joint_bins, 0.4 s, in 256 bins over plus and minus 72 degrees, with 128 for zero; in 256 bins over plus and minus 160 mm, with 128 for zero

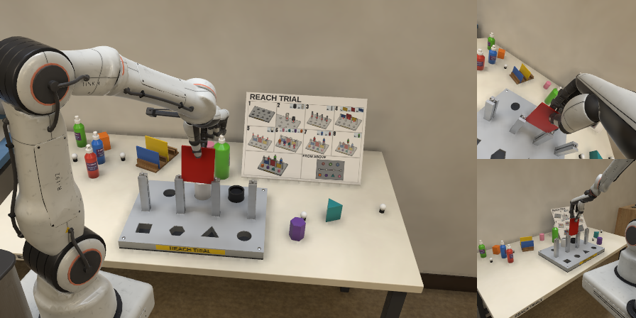R joints 20 -4 126 45 34 -80, 579 -65 1025, 12 6 -99, 97 20 13, 0, tips 22 56 176, 34 74 178, 10 75 177, -14 61 80, -31 60 72. Torso joints 505. Base. Camera -450 -491 1736, 80 24 -56, 30 -95 2

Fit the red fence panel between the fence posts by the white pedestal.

125 127 130 127 123 131 0 128 128 128 128 128 128 128 128 128 128 128 128 128 128 128 128 128 128 128
